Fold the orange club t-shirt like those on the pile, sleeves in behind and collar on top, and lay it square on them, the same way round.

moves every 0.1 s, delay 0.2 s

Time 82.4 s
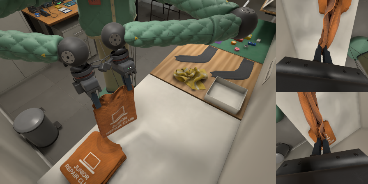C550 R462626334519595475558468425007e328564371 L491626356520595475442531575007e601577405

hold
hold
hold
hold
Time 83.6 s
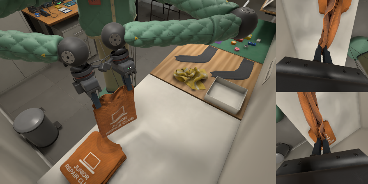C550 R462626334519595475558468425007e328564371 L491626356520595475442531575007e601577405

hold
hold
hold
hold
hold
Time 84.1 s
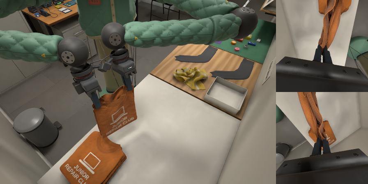C550 R462626334519595475558468425007e328564371 L491626356520595475442531575007e601577405

R499499500500501500500 L499498499500501500500
R497499499500502500500 L499498497500503500500
R495498498500504500500 L498498494500504500500
R493498496500505500500 L497498491500505500500
R491498494500506500500 L495498488500506500500
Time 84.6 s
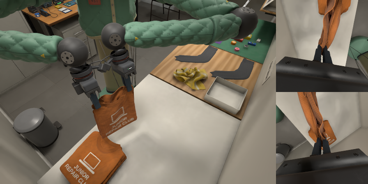C550 R462626334519595475556469423007e328564371 L491626355519595475444531577007e601577405

R489498493500507500500 L494498485500508500500
R487497491500509500500 L493498482500509500500
R485497490500511500500 L492497480499510500500
R485498489499512500500 L490497477499511500500
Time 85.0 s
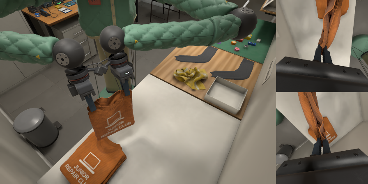C550 R458625330516595474548469418007e326564372 L489625349516595474452531582007e599577404

R484498488499512501500 L489498475500512500500
R483498487500513501500 L489498472500514500500
R482498487500514500500e498500501 L488498470499515500500e486497489
R482499486500515500500e498499501 L487498468499515500500
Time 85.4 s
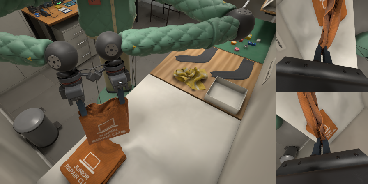C550 R451625325511595471533469411007e323564373 L484625338511595472467531589007e596576401

R482498486500516500500 L486498467500515500500
R482498485500516500500 L485499466500516500500
R482498485499516500500 L484499465499516500500
R483500485499516500500 L483500465499516500500
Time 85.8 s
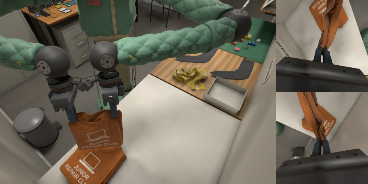C550 R443625318504595469512469406007e321563374 L478625323505595470488530594007e590575396

R484500485500516500500 L483500465499516500500
R485500485500516500500 L483500466500516500500e476503486
R486501486500516500500 L483501467500516500500e473503485
R487501487500515501500 L483501468499515500500e472504485
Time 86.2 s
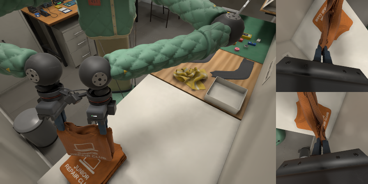C550 R435626311497595469489469405007e320564375 L471626307497595470511530595007e581576391

R488502487500514501500 L483502471499514501500e471507485
R490501487499514500500 L485501471499514501500
R491502488499513500500 L486501473499513500500
R492502490500512500500 L485502476499512500500
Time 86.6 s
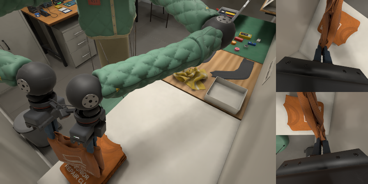C550 R429627304490595471469469410007e321564375 L463627292490595471531530590007e572576385

R493501491500511500500 L487502479500511500500
R494501492500509500500 L489501482500509500500
R495501493500508500500 L490500485499508500500
R496501494499507500500 L492501488499507500500
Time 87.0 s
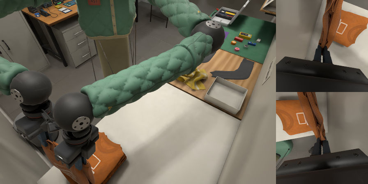C550 R425629299485595473454469417007e322565374 L457629281485595474547530583007e562577381

R498500496499506500500 L493501490499506500500
R499499498500504500500 L496500493500504500500
R499499499500503501500 L498499497
R500499500 L500498499499501500500
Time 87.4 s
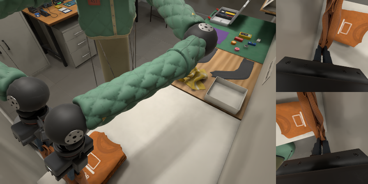C550 R424630296483595474446469422007e323566373 L453630275483595475554531578007e555579378

L501498501
hold
hold
hold
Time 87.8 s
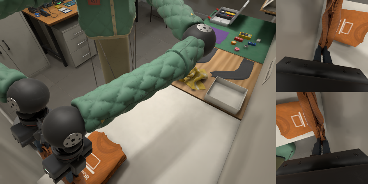C550 R423630295482595475445469423007e324566373 L453630275483595475555531577007e554579378

hold
hold
R501497502e506499497
Re506500497 Le490503497
hold
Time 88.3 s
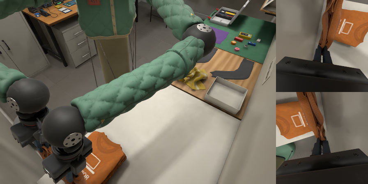C550 R423630295482595475445469423007e324566373 L453630275483595475555531577007e554579378

hold
hold
hold
hold
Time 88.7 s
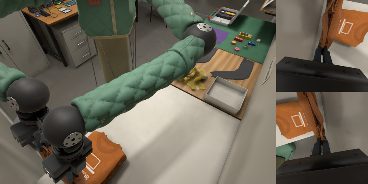C550 R423630296482595474445469423007e324565373 L453630275483595475555531578007e554578378

hold
hold
hold
hold
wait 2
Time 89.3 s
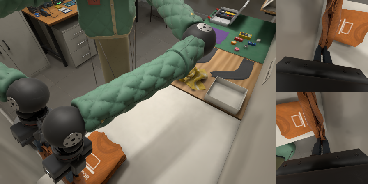C550 R423630295482595474445469423007e324565373 L453630275483595475555531578007e554578378

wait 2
R501502501 L501501501
R502506501 L502504501
R503508502499500500500 L503506502499500501500
R503508503 L503505503
R504509505499500501500 L504505506499501501500
R505509507499500501500 L505506508499501501500
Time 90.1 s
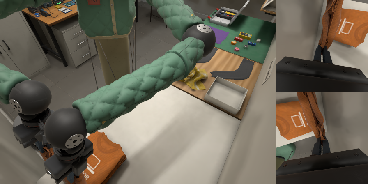C550 R424633295482595474445468423007e324567373 L453632275482595474555531577007e554580378

R506508509499500501500 L507507509499500501500
R507507511498501501500 L508507511498500501500
R509507513498501501500 L510507513e508507504
R510507514498500501500 L511507515499500501500
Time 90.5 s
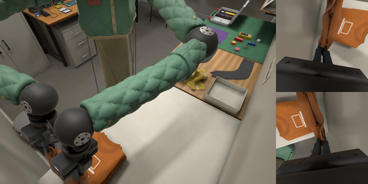C550 R425637298481594473446467423007e325569372 L455636277481594473555533577007e558582380

R511507515 L511506515498500501500
R511508515499500502500 L511509516498501502500
R511509515498500502500e514505493 L512509516498501502500
R511510515498501501500 L512511516498500501500
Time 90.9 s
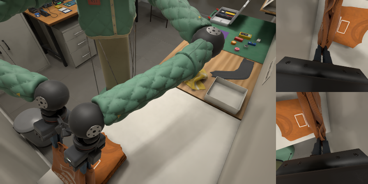C550 R429641303480593470446464424007e326571372 L459640283480593470554536576007e566584383

R511511516498501501500 L511512516498500501500
R510513516498500502500 L511513516498500501500
R510514514498500502500 L511513515498500502500
R510514514498500501500 L511515515
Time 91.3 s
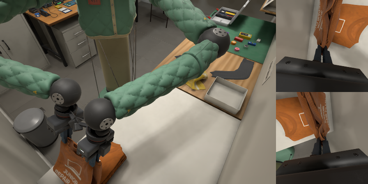C550 R434646309477592468446461425007e329572370 L464645289478592468553539575007e574588388

R510514514498500501500 L510516515498501501500
R509516514498500502500 L510516514497501501500
R509517513498500502500 L509517513498500502500e508513508
R508516512498501501500e514510495 L508517512498500502500e507512507
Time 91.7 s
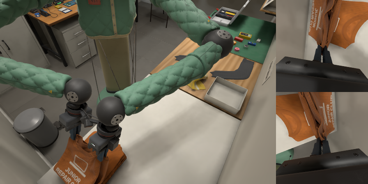C550 R438653315476590465448457426007e332576369 L468652295476591465553542574007e581593393

R507516511498501501500 L508517511498500501500
R507516510498500502500 L507517511498500501500
R506517509498500502500 L506517510498500502500
R505516509498500501500 L506517509
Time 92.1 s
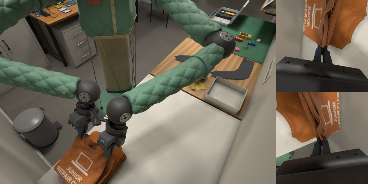C550 R441661320473589463448454428007e336580367 L472660300474589462552546572007e586597397

R505515508498500501500 L505516509498501501500
R504514508498500501500 L505514508498501501500
R504514507498500501500 L505514507498500501500
R503512507498500501500 L504513506498500501500
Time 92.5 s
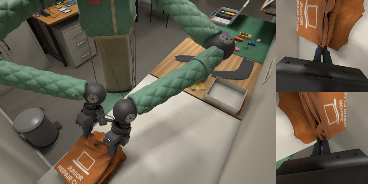C550 R444668323472587460449451429007e340584366 L474668304472587460551549571007e590602402

R503511506e511507497 L502512506
R503511505499500501500 L502510505499500501500
R502509504 L502509505498500501500
R501508504499500501500 L502508504
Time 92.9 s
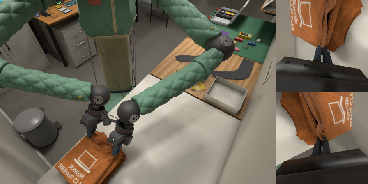C550 R445674326471586458450449430007e343588366 L476674306470586459550551570007e592606405

R501506504 L502507503
R501505503 L501505503
R500503502499501500500 L501503502
hold
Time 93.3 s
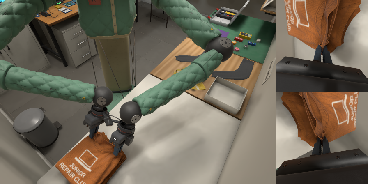C550 R447678327470585457451447430007e345590365 L477679308470585457550553569007e593608407

hold
hold
L499499501
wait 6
R500500502 L500500502
R501502503500500500509 L501501502500500500509
R500501503 L500500502
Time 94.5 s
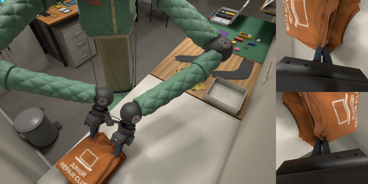C550 R447679327469585456451447431007e345591365 L477680308470585457549553569007e593609407

R499498501500500500512 L499498501500500500519
R499495500 L499497501
R500496501 L500496501
R502497504502500499500 L501496504501500499500e496495495
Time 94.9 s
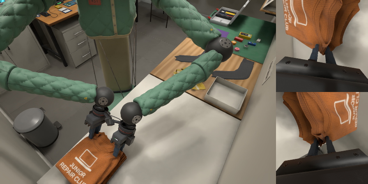C550 R447680328469585456451447431026e345591365 L477680308469585457549553569026e593609407

R504498507503500498505 L503498506502500498505e496495495
R505499509504500497500 L504499508504500497500
R506499510505500496504 L505499510505500496504
R506497511506500496500 L505497510506500496500
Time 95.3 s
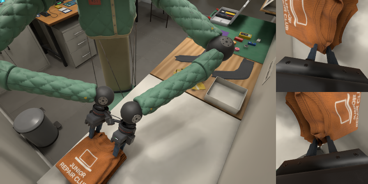C550 R448679329470586459450449430031e345591365 L478679309471586458550551570031e594607407

R507496511506500496504 L506496511506500495504
R507495511506500495500 L506494511506500495500
R507494511506500495500 L506493509506500496500
R506493510506500496500 L505493508506500496500
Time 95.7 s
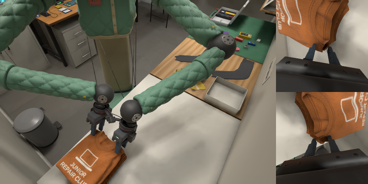C550 R451678333475591466447458426039e344592366 L481679313476591466553542574039e594604406

R505493508505500496500 L504493507506500496500
R504493506504500496500e500499500 L503493506505500496500
R503494506504500497500 L502494504503500497500
L501496503502500498500
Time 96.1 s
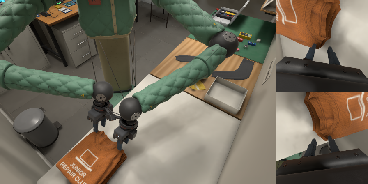C550 R454676337482595474445468423039e342593367 L483676317482595474555532577039e594601404

hold
hold
hold
hold
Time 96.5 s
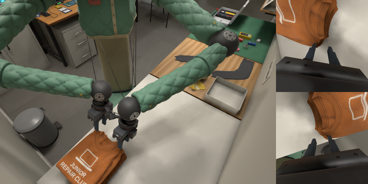C550 R455675339484596477444472422039e342592367 L484675317485596478556527579039e593599403

hold
R499499501 L499498501
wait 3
R500494502500500500503 L501494502500500500503
R501489504500500500508 L503489503500500500508
R503484505 L505484504
R504480506501500499506 L507480506501500499507
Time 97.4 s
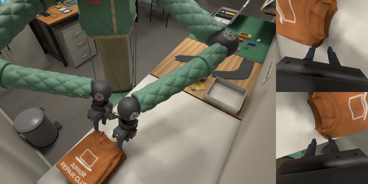C550 R455674339484596478444472422039e342592367 L484674318485596478556527578039e593599403

R505475507 L508475507
R505472508501500499507 L509471507501500499507
R506469509501500499500 L511469507502500499500e507485502
R507467510502500499507e505486496 L512467508502500499507e507483502
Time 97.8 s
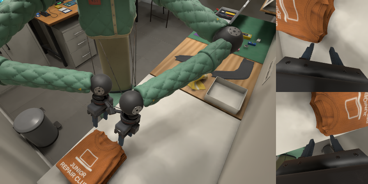C550 R456666341485596478444474422053e341589366 L487666320485597478556526579052e597595405

R507467510 L512466508e507485503
R507466509501500499503 L512466508501500499504e506487503
R506468510 L511468508e506487503
R506470509502500499500 L510470507501500499500
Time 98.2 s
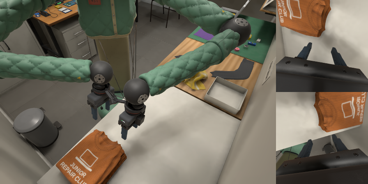C550 R459653345486597480444476421067e342582365 L492653322486597480556524579066e602587408

R505474508 L509473507502500499500
R504479506 L507477505
R502483505 L505484505
R501487504 L503488504
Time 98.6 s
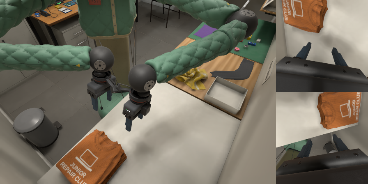C550 R462640348488598482443478421070e343577364 L497640325488598482556522580070e606580410

R500493503 L501493503
R500497502501500499500 L499496501
R499499501
R498500501500500500500
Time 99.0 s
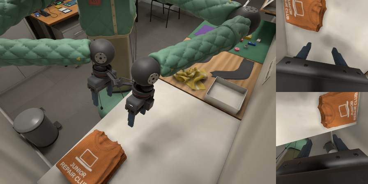C550 R463635349487598482443478421070e344575364 L499635327488598483556521580070e607578412

R499499501
hold
hold
hold
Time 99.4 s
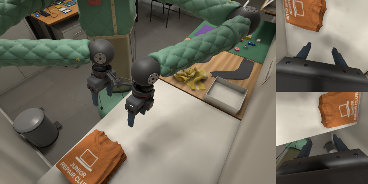C550 R463636349488598483443479420070e344575364 L499635326488598483556521580070e607578412

L498498501
hold
hold
hold
hold
